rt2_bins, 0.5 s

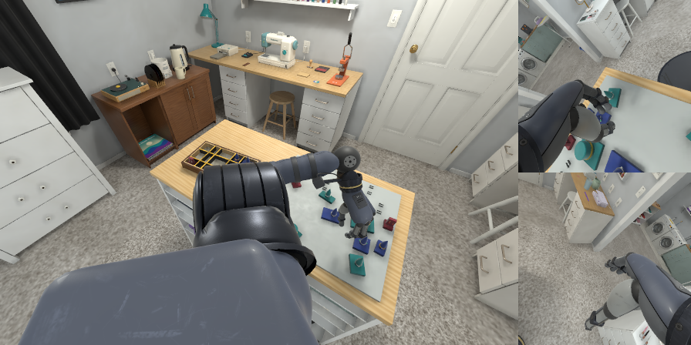R 496 -113 1293, 0 0 -100, 100 0 0, 96, tips 15 -12 123, 21 106 124, 4 106 125, -13 107 122, -28 104 102. L 387 338 966, -1 0 -100, -27 96 0, 21, tips 15 -29 124, 24 -64 125, 7 -65 125, -10 -40 66, -21 -39 59. Base. Head 79 46. Camera 65 79 1541, 13 68 -72, 98 -19 0

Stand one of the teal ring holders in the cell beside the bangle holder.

0 128 128 128 128 128 128 0 128 128 128 128 128 128 128 128 128 128 128 128 128 128 128 145 70 112 128 128 84 200 128 128 128 128 128 128 128 128 128 128 128 128 128 128 128 128 128 128 128 128
